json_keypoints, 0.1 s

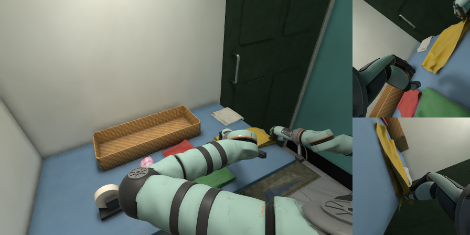R 502 -184 803, 52 -19 -83, 83 33 45, 0, tips 13 35 106, 18 41 105, 4 39 106. L 499 84 881, 34 -1 -94, -85 41 -31, 23, tips 12 -22 105, 18 -57 105, 4 -57 105. Base. Camera 88 427 1370, 77 -31 -56, -42 -91 -8
{"right": {"points": [438.8, -160.9, 902.6, 493.5, -187.0, 798.6, 510.1, -180.4, 807.5], "thumb": [13.0, 34.8, 105.8], "index": [18.1, 41.4, 105.3], "middle": [4.0, 38.8, 105.7]}, "left": {"points": [458.4, 85.3, 993.5, 480.8, 92.7, 873.9, 517.3, 75.1, 887.3], "thumb": [12.4, -21.7, 104.6], "index": [17.7, -56.8, 105.1], "middle": [3.9, -57.0, 105.0]}, "base": [0.0, 0.0, 0.000]}

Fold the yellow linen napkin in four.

{"right": {"points": [438.8, -161.2, 902.8, 491.1, -188.2, 797.4, 512.5, -179.7, 809.0], "thumb": [13.0, 25.8, 104.8], "index": [18.1, 54.4, 106.3], "middle": [4.0, 49.8, 104.7]}, "left": {"points": [458.4, 85.3, 993.5, 480.7, 92.8, 873.9, 517.4, 75.1, 887.3], "thumb": [12.2, -21.4, 104.6], "index": [17.6, -56.9, 105.1], "middle": [3.5, -57.0, 104.7]}, "base": [-0.1, -0.2, 0.000]}
